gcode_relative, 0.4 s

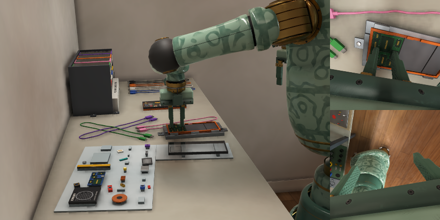R 379 -255 890, -1 0 -100, 0 -100 0, 110. L 503 228 799, 0 0 -100, -57 -82 0, 26. Base. Camera -504 1121 1285, 73 -61 -31, -65 -76 -3

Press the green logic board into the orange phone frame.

T2 G91 G1 X-0.2 Y0.9 Z-3.7 A0.0 B0.0 C0.0 S22.2
